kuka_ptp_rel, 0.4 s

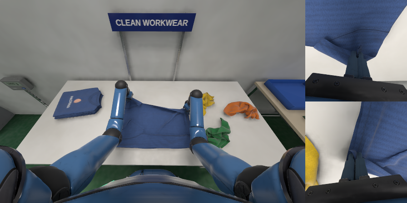R joints 8 24 81 0 -102 -38, 582 -285 871, 5 0 -100, -49 87 -2, 6. L joints -2 31 79 0 -94 -11, 668 199 927, 27 0 -96, 20 98 6, 4. Torso joints 702. Base. Head 0 52. Camera 106 0 1621, 62 0 -79, 0 -100 0

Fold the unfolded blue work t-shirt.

R: PTP_REL {A1 0.02, A2 -1.73, A3 4.54, A4 0.36, A5 -0.62, A6 0.08}
R: GRIP(6.8)
L: PTP_REL {A1 -0.38, A2 -7.46, A3 17.19, A4 -0.11, A5 -8.33, A6 0.23}
L: GRIP(0.0)
